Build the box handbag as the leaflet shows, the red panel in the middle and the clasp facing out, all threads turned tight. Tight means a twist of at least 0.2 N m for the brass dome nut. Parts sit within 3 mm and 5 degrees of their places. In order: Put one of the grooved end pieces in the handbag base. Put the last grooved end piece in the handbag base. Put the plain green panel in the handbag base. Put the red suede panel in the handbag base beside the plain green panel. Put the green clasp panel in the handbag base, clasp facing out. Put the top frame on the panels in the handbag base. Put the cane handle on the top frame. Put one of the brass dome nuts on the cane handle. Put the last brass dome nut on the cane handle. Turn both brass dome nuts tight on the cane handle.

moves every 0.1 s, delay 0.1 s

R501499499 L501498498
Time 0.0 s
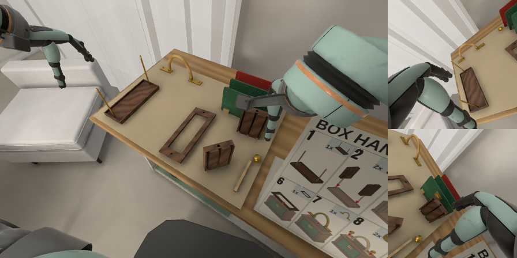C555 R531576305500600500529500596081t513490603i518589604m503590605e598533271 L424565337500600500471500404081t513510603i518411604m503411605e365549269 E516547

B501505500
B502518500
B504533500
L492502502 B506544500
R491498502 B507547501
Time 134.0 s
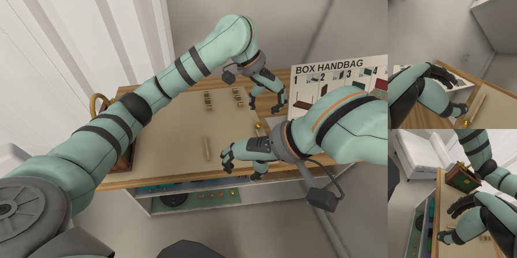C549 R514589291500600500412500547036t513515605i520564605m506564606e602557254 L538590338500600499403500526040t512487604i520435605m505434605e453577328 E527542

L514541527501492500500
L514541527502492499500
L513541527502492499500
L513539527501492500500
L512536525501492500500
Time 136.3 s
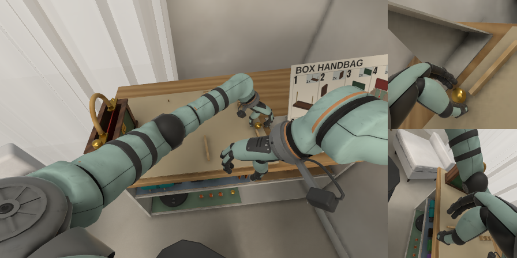C549 R514589291500600500412500547036t513515605i520564605m506564606e602557254 L551635363500600500400500501040t512487604i520435605m505434605e472586318 E527542

hold
Lt500497500i500502500m500503500
Lt500495500i500505500m500505500
Lm500505500
Lt500496500i500504500m500505500
Lt500496500i500504500m500505500
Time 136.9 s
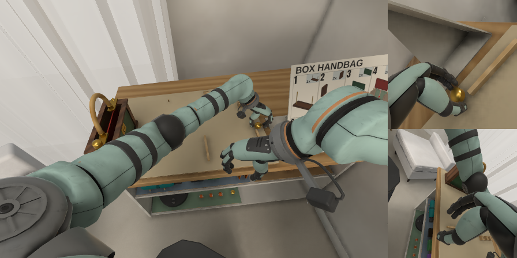C549 R514589291500600500412500547036t513515605i520564605m506564606e602557254 L551635363500600500400500501031t512483604i520439605m505439605e472586318 E527542

Li500504500m500505500
Lt500497500i500504500m500505500
Lt500496500i500504500m500505500
Lt500496500i500504500m500505500
Lt500501500i500504500m500501500
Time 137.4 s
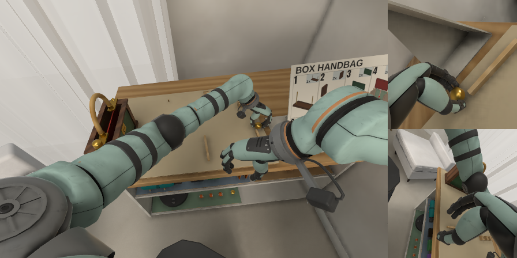C549 R514589291500600500412500547036t513515605i520564605m506564606e602557254 L551635363500600500400500501021t512479604i520445605m505446606e472586318 E527542

Lt500499500i500499500m500501499
Lt501494499i500501500m500503499
Lt501489497i499502499m500505498
Lt501488497i499505499
Lm500505498
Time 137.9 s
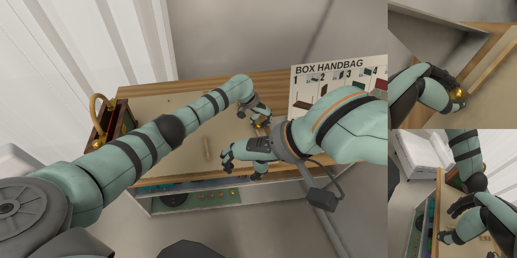C549 R514589291500600500412500547036t513515605i520564605m506564606e602557254 L551635363500600500400500501019t513478604i520445605m505447605e472586318 E527542

Li499506499m500506498
hold
hold
hold
Le498491506
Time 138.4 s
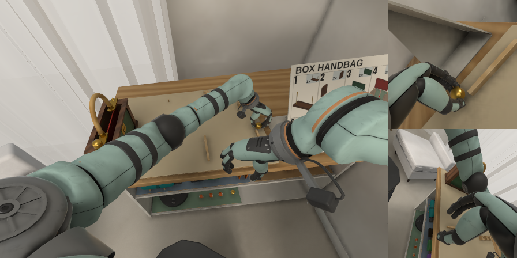C549 R514589291500600500412500547036t513515605i520564605m506564606e602557254 L551635363500600500400500501018t513477604i520446606m506447605e472586318 E527542

Le496485510
Le497484509
L499498499e499484507
Le500484506
Le501485505
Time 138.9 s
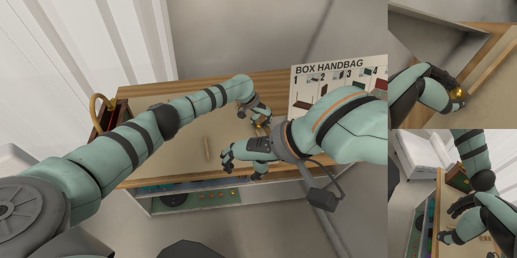C549 R514589291500600500412500547036t513515605i520564605m506564606e602557254 L551635363500600500400500501018t513478604i520446606m506447605e470578323 E527542

Le503486504
L498498499
hold
hold
L496488498
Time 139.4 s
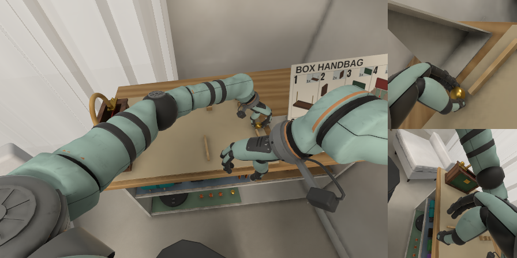C550 R514589291500600500412500547036t513515605i520564605m506564606e602557254 L551635363500600500400500501018t513478604i520446606m506447605e469574324 E527542

L490478499
L477474500500499500500e471484512
L465474501e460483513
L458473501e456484510
L455472501
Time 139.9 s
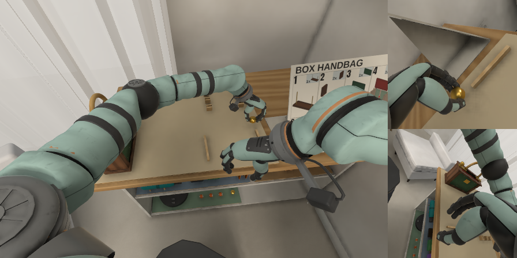C549 R514589291500600500412500547036t513515605i520564605m506564606e602557254 L542625363500600501400500500018t513478604i520446606m506447605e456568330 E527542

L455472502
L455472502
L454472502
L454474502499499500500
L453477502
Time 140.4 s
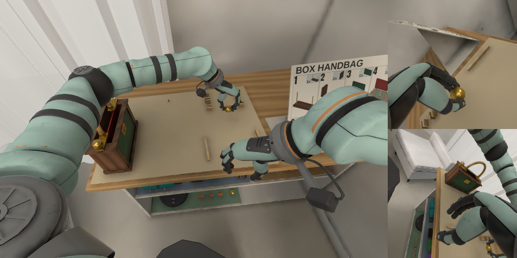C549 R514589291500600500412500547036t513515605i520564605m506564606e602557254 L517611365500600501400500500018t513478604i520446606m506447605e431559331 E527542

L451480503e465485490
L450484503500499501500
L449487502
L449490502499499500500
L448492503499499500500
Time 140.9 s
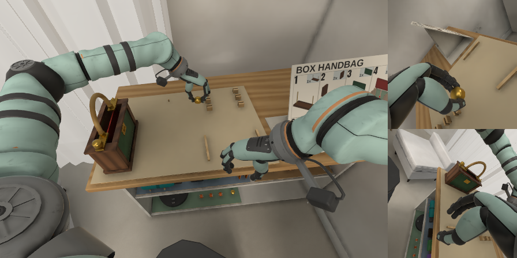C550 R514589291500600500412500547036t513515605i520564605m506564606e602557254 L490601367500600501400500498018t513478604i520446606m506447605e409551324 E527542

L448493503
L449494503500499501500
L449494502
L448493502500499500500
L448493503500499500500
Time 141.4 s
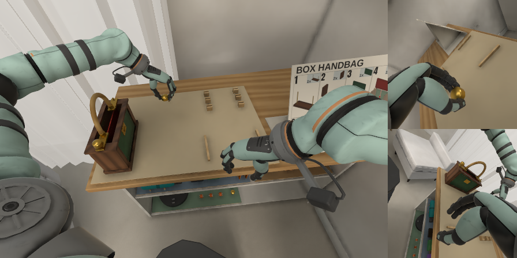C550 R514589291500600500412500547036t513515605i520564605m506564606e602557254 L462599370500600500400500495018t513478604i520446606m506447605e394546314 E527542

L449494503499499501500
L449494502499498501500
L449494502
L451493502500499500500
L456493502e494509495
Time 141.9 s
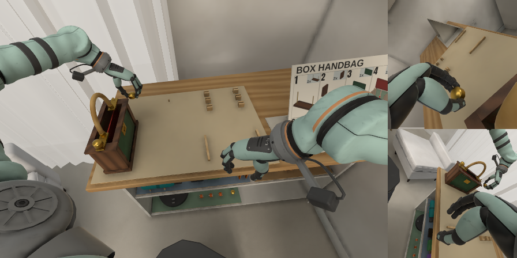C549 R515589291500600500412500547036t513515605i520564605m506564606e603557254 L430596372501600500400501493018t513478604i520446606m506447605e385540304 E527542

L465495501500499501500e494516496
L475498499e496515499
L488498499
L497498498
hold
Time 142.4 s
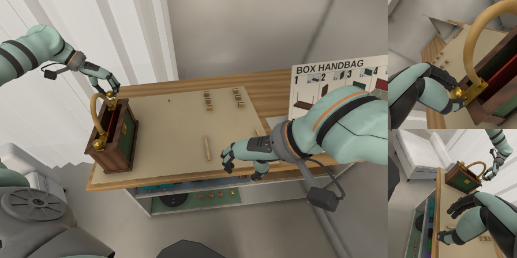C549 R515589291500600499412500547036t513515605i520564605m506564606e603558254 L416595374501600500400501492018t513478604i520446606m506447605e383545303 E527542

hold
hold
hold
L501498499
L502498499t499490498i500505498m499505498
hold
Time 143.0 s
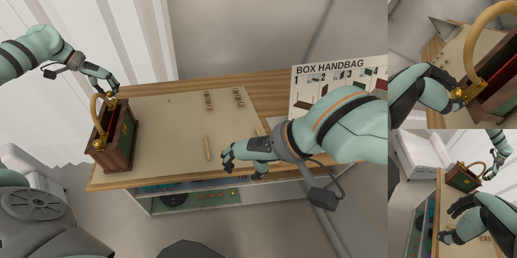C549 R515589291500600500412500547036t513515605i520564605m506564606e603557254 L416595374500600500400500491018t513478604i520446606m506447605e383545303 E527542

hold
hold
hold
L501499498t502490497
L502501498
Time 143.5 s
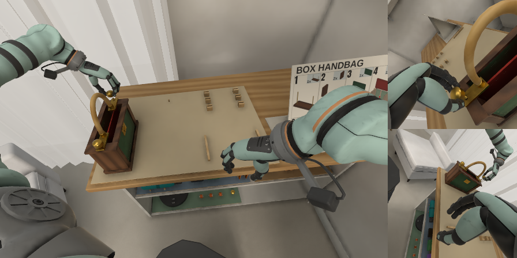C549 R515589291500600500412500547036t513515605i520564605m506564606e603557254 L416595374500600500400500491018t511478604i521447605m505447605e383545303 E527542

L501502498
L500503498e500509502
L500503498e500511503
L501504499e501509503
L501504499e501506502
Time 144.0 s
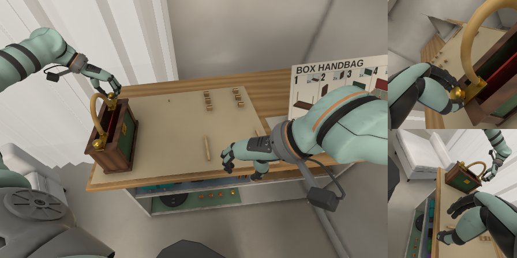C549 R515589291500600500412500547036t513515605i520564605m506564606e603558254 L417597374500600500400500491018t512477604i521446605m505447605e383548303 E527542

L500502498e500507501
Le500505500
hold
hold
hold
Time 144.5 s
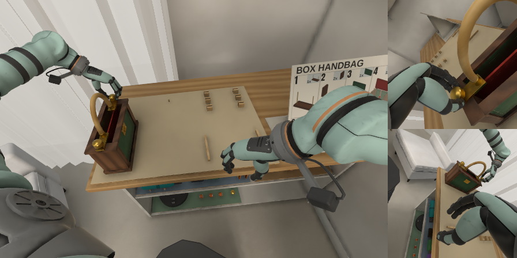C549 R515589291500600500412500547036t513515605i520564605m506564606e603558254 L417599374500600500400500491019t512478604i521446605m505447606e383550303 E527542

Lt502490498
L501498498t502493499i499504499m500504499
Lt500498500i500501500m500501500
Lt500501500i500499500m500499500
L500498498i500498500m500498500
Lt500501500i500498500m500498500
Lt500502500i500497500m500497500
Lt500505500i500495500m500493500
Lt501504500i500495500
Lt501502500
hold
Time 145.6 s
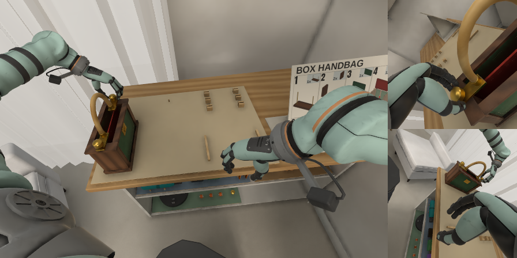C549 R515589291500600500412500547036t513515605i520564605m506564606e603558254 L417599374500600500400500491030t512483604i521440605m505440606e383550303 E527542

L501495498i499499500
L502486498
L506477496500499500500e500497500
L517475492500497500500e497498495
L529479489500495500500e497498496
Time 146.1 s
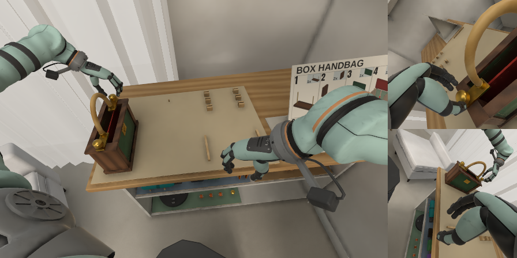C550 R515589291500600499412500547036t513515605i520564605m506564606e603557254 L418593373500600500400500491032t512483604i520438605m505438606e383548302 E527542

L538487486500494500500e497497495
L544495484500493499500e498496496
L547497484501492499500
L548498484501492499500
L548498483500492499500
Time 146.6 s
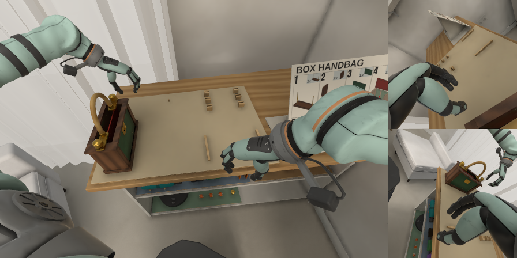C550 R515589291500600499412500547036t513515605i520564605m506564606e603557254 L439588366499600500402499478032t512483604i520438605m505438606e381544300 E527542

L548498483500492499500
L548498483500492499500
L548498483500493499500
L548498484500493499500
L548498484500492499500
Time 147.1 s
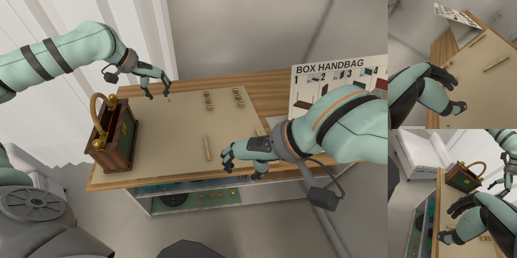C549 R514589291500600500412500547036t513515605i520564605m506564606e602557254 L465588358499600500407499464032t512483604i520438605m505438606e386548306 E527542

L549498483501492499500
L548498483501492500500
L546498484500493500500
L542498486500494499500
L532498489501495499500
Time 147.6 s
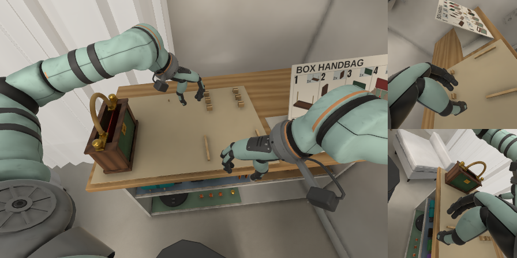C550 R514589291500600499412500547036t513515605i520564605m506564606e602557254 L493588348499600500414499449032t512483604i520438605m505438606e404556322 E527542

L521498491501496500500
L510498495
L502498498
hold
hold
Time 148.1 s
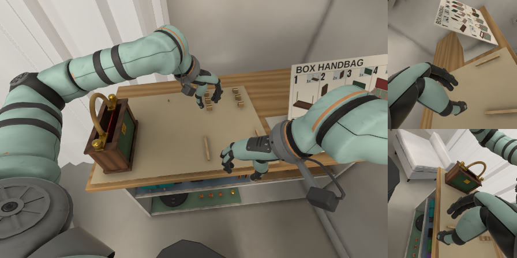C550 R514589291500600500412500547036t513515605i520564605m506564606e602557254 L500587346500600500416500445032t512483604i520438605m505438606e409557324 E527542

hold
hold
B501504503
B503514510
B506527520
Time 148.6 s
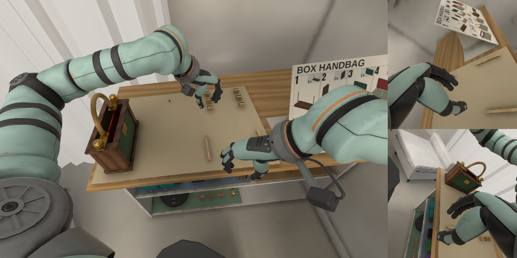C549 R514589292499600500412499547036t513515605i520564605m506564606e600557256 L500587346499600501416500445032t512483604i520438605m505438606e407557326 E527542

B508539529
B509549537
B510556542
B511559543
B511557543
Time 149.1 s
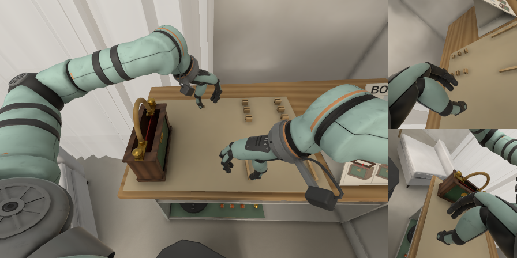C550 R514589291500600499412500547036t513515605i520564605m506564606e602557254 L500588346500600500416500445032t512483604i520438605m505438606e409557323 E527542

B510553540
B509547535
B507537527
B505524518
B503510508
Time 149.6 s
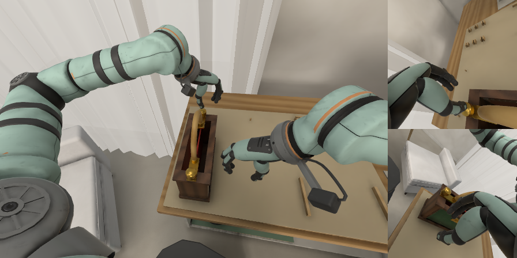C550 R515589290500600499412501547036t513515605i520564605m506564606e605557251 L501588345500600500416500445032t512483604i520438605m505438606e412557322 E527542

hold
hold
hold
hold
hold
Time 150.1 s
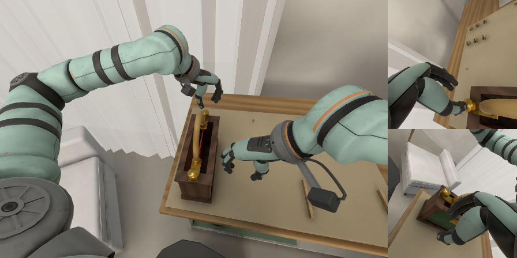C549 R514589291500600500412500547036t513515605i520564605m506564606e601557255 L500587346500600500416500445032t512483604i520438605m505438606e408557325 E527542

hold
hold
hold
R496498499500494500500 L499504498t500502500i500498500m500498500
R489498500500487500500 L495509500
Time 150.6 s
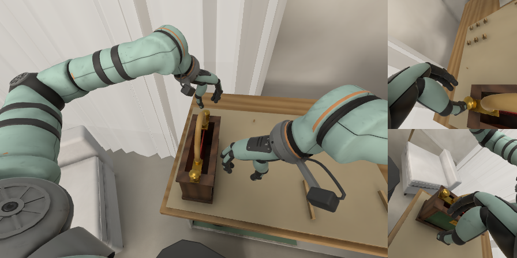C549 R514589291500600500411500546036t513515605i520564605m506564606e602557255 L500588346500600500416500445032t512483604i520438605m505438606e408557324 E527542

R484498501500481500500 L495507500
R480498502501477500500
R479498502501475500500
R479497502500474500500 L501498499
R479497501500473501500
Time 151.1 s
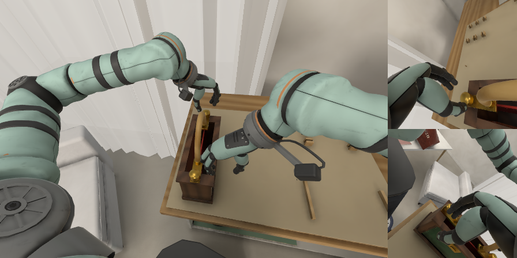C550 R504588293501600500400501506036t513515605i520564605m506564606e593560262 L499591346500600500416500445036t512485604i520436605m505436606e407558323 E527542

R479497501500474501500
R479498502501475500500
R481498501501477500500
R484498500501481500500
R488500500501485500500
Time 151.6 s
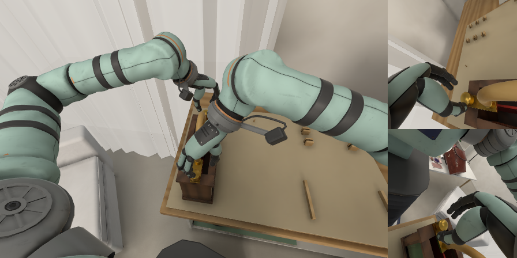C550 R492588294500600500410500456036t513515605i520564605m506564606e574560273 L499591346500600500416500445036t512485604i520436605m505436606e408558323 E527542

R492504500500489500500
R495508499500492500500
R498505499
hold
hold
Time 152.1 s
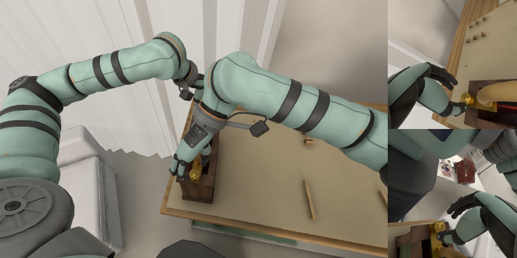C550 R489591295500600500416500445036t513515605i520564605m506564606e568561275 L499591346500600500416500445036t512485604i520436605m505436606e408558323 E527542

R500499498
hold
hold
L499499499
hold
hold
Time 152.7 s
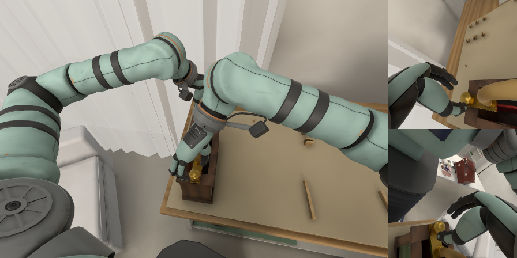C550 R489591295500600500416500445036t513515605i520564605m506564606e568561275 L499591346500600500416500445036t512485604i520436605m505436606e407558323 E527542

hold
R501506499 L500506498
R502514500 L499513499499500500500
R501515500 L499515499
R500513499 L500513499
R500507498 L501508498
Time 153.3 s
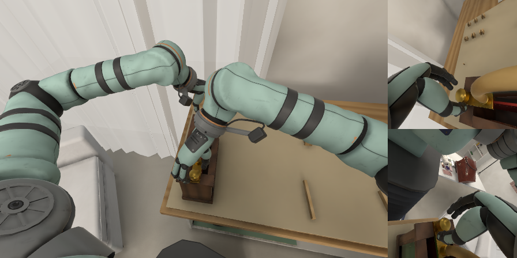C550 R489597295500600500416500446036t513515605i520564605m506564606e568566274 L499597346500600499416499445036t512485604i520436605m505436606e406562322 E527542

hold
R501499498
Rt500504500i500497500m500496500 Lt501497500i500503500m500504500
Rt500504499i500499500m500498499 Li500501500m500502499
Rt500508499i500497500m500496499 Lt501492499i500503500m500504499
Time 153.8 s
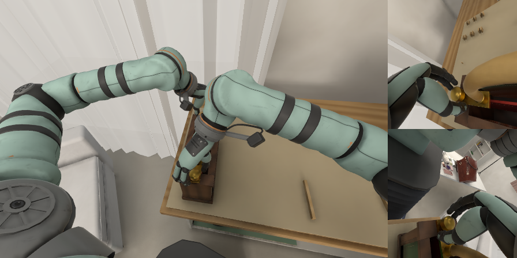C550 R490598295500600500416500445032t513517605i520562605m506562605e569566274 L499598346500600499416499445032t513483604i520438605m505439605e407562322 E527542

Rt500501500i500499500m500499500 Lt500499500i501500500m500501500
Rt500505499i500497499m500497499 Lt500496500i500503500m500503500
Rt500498500i500498500m500499500 Lt500501500i500502500m501500500
Ri500499500
Lm500499500
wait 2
R500499499500501500500t500504500i500496500m500496500 L500498499500502500500t500496500i500505500m500504500
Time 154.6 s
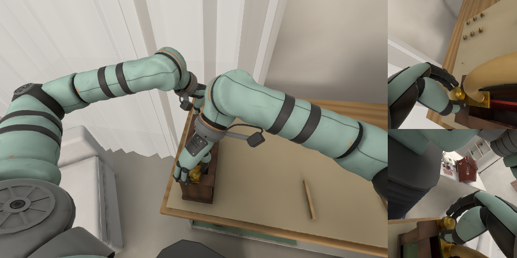C550 R489598295500600500416500445028t513519604i520560605m506559605e569566274 L499598346500600499416499445027t513480604i520441605m505440605e407562322 E527542

R500499499500503500500 L500498499500504500500
R501498498500505500500t500504500i500496500m500496500 L500498498501504500500i500505500m500505500
R501498498500505500500t500504500i500496500m500496500 L501498498501504500500t500502500i500505500m500505500
R501499498500504500500t500499500i500495500m500501500 L501499499500505500500i500501500m500505500
R501499499501508500500t500500499i500499500m500499500 L500499499500508500500t500497499i500502499m500500499
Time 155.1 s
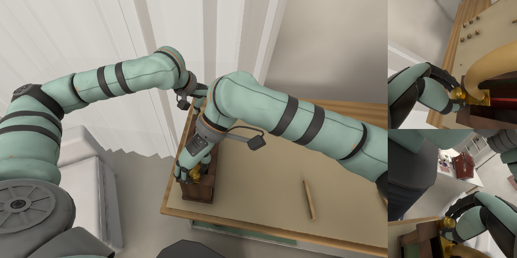C550 R489598295500600500412500452021t513522605i520555606m506556606e570567273 L499598346500600500412500452021t513480604i520445606m505446605e406563322 E527542

R501499499501525500500t500505499i500499499m500497499e516507493 L500499498500524500500t500491498i499504498m500502498
R501499499500542500500t501511498i499496498m500494498 L500498497500542500500t501486497i499507498m500504498
R501499500500549501500t501513497i499494498m499492497 L501498498500549500500i499508498m500505498e516514506
R501498500500551501500i499493498 L501498498500551500500m500506498
R501498499500551500500e511484498 L500498498500551500500
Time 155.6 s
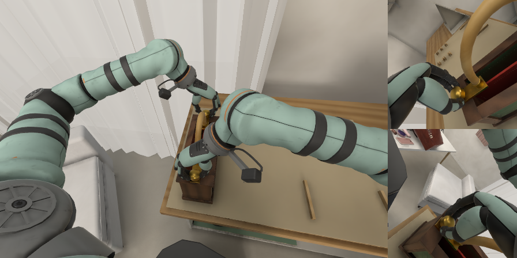C549 R489598295501600500403501524018t513525604i521555605m505556605e581564269 L499598346500600500403500524018t512476604i520445605m505446605e412568324 E527542

R501498499501551500500 L500498498500551500500
R501498499501551501500 L500498497500551500500
R501498500501548501500t500508498i498494499m500496499 L500498497500548500500t502492498i499506498m500504498
R501498500501532500500t500503500i499498500m500499500 L500498498501531500500t501497500i500501500m500501500
R501498500501514500500t499500500i500501500m500501500 L500498498501513501500t501500500i500499500m500499500
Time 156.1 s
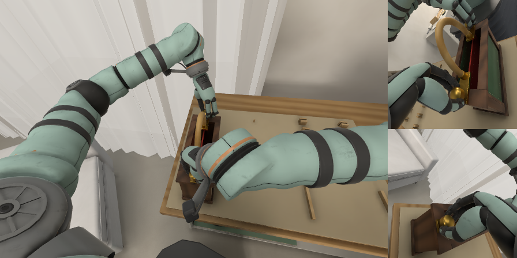C550 R489598295500600500451500587018t514524604i521555605m505554605e577554272 L499598346501600499452501588018t512477604i521446605m505446605e428567330 E527542

R501498499500502500500t499500500i500501500m500502500 L500498498500502501500t500501500i500498500m500498500
R501498499500494500500t499499499i500502499m500503500 L500499498500494501500i500497500m500498500
R500499499500479500500m500503500e513518494 L500499499501478501500t500501500i500497500m500498500
R500499498500464500500i500502500 L500498499500463500500
R500499498500457500500i500501500 L500498498500457500500
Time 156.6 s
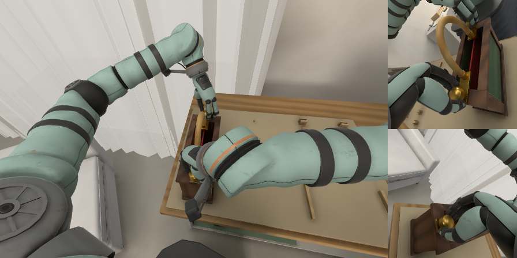C550 R489598295500600499431501573024t514522604i521558605m505558605e579557271 L498598346500600499431500573024t512479604i521442605m505443605e424567328 E527542

R500498499501456500500e509519493 L500498498500456500500t500500499
R500498499500456501500 L500498499500456499500
R500499498500457501500t500499500 L500498500500456499500t501500500i500499500m500499500
R500499498500457500500e486513504 L500498499500456500500e479494491
R501498499500456500500t500498500i499500500 L501498498500456500500t501501501
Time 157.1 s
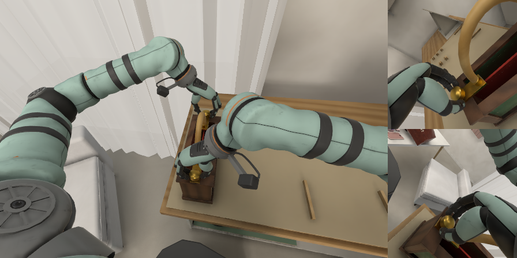C549 R490598295500600500400500506024t513522604i521559605m505558605e581564270 L498599346499600499400499506025t512480604i521441605m505442605e410566324 E527542

R500498498500456500500m501501500 L501498499501457499500i499500500m500499500
R500499498500460500500t499501501i499498501m501498501 L500498499501461499500t500498500i499503500m500502500
R500499499500477500500t499503501i500496501m501496501 L500497498500477499500t500495500i500505500m500504500
R501498499501495500500i500496500m500495500 L501498498500495499500t500495500i500505500
R501499498501504500500t500505500i500493499m500494499 L501499498500503500500t500496500i500505500m500504500
